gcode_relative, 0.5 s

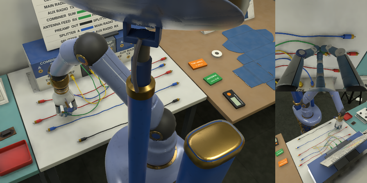R 445 230 39, 3 3 -100, 51 86 4, 7, tips 0 -14 149, 11 1 145, -10 1 145. Base. Camera -390 350 1024, 59 -34 -73, -49 -87 2

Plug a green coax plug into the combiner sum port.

G91 G1 X-0.1 Y-0.7 Z-16.9 A0.0 B0.0 C0.0 S0.0
